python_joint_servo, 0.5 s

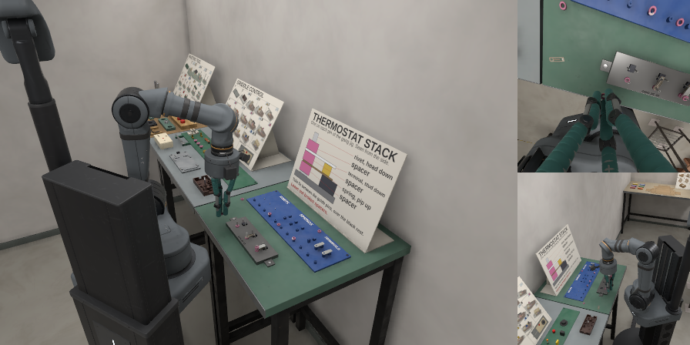R joints -59 111 -6 116 -27 88 76, 269 -41 59, -6 4 -100, 44 -90 -7, 10. Torso joints 585. Base. Camera -506 -617 713, 76 43 -48, 49 -87 -1
arm.servo_j([-1.025, 1.939, -0.097, 2.023, -0.470, 1.531, 1.329])
arm.gripper.move(0.010)
torso.move(0.585)
base.move(0.000, 0.000, 0.000)

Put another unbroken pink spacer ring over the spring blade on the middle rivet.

arm.servo_j([-0.801, 1.904, 0.071, 1.850, -0.592, 1.654, 1.434])
arm.gripper.move(0.000)
